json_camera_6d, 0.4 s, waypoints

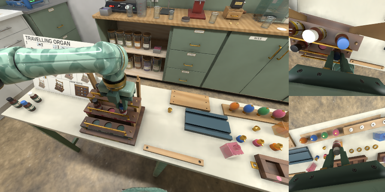R 632 15 412, -1 64 76, 97 18 -15, 19. L -89 39 454, 0 64 76, 97 18 -14, 19. Base. Head 0 50. Camera 518, 0 -64 -77
{"right": {"position": [0.632, 0.015, 0.412], "rotation": [0.232, -0.743, 0.628, 0.973, 0.181, -0.146], "gripper": 0.019}, "left": {"position": [-0.089, 0.039, 0.454], "rotation": [0.228, -0.744, 0.629, 0.974, 0.176, -0.144], "gripper": 0.019}, "base": [0.000, 0.000, 0.000], "head": [0.000, 0.871]}

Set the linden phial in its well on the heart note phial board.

{"right": {"position": [0.576, 0.010, 0.404], "rotation": [0.232, -0.743, 0.628, 0.973, 0.181, -0.146], "gripper": 0.000}, "left": {"position": [-0.090, 0.040, 0.455], "rotation": [0.228, -0.749, 0.622, 0.974, 0.178, -0.142], "gripper": 0.034}, "base": [0.000, 0.000, 0.000], "head": [0.000, 0.871]}
